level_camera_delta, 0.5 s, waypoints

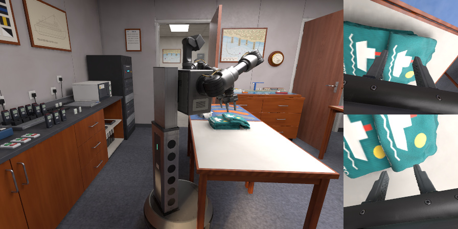R 488 344 1380, 24 97 7, 97 -24 4, 50. L 479 343 1534, 24 97 -4, 97 -24 6, 50. Base. Camera 509, 0 27 96, 100 0 0

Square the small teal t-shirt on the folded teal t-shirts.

R480567499501500500500 L480564499500499499500
